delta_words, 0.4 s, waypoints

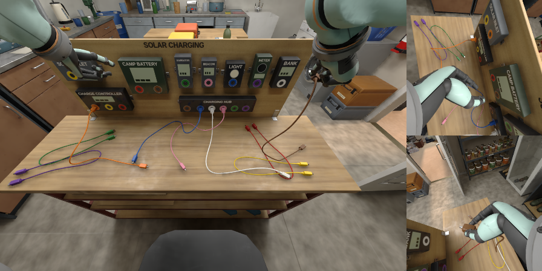R 281 160 325, 13 65 75, 73 45 -51, 3, tips 13 27 104, 14 49 106, 6 37 53. L -271 174 397, 55 45 71, 64 -77 0, 11, tips 13 -23 105, 13 -56 105, 6 -36 62. Base. Head 0 42. Camera 504, 0 76 65, 100 0 0

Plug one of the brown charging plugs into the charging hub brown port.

R left 18 up 99 away 8 tipaway 5 ccw 9 tipleft 10 close 3t504526488i505474487m500500500 L right 0 open 1t500500500i500500500m500500500 B500500500
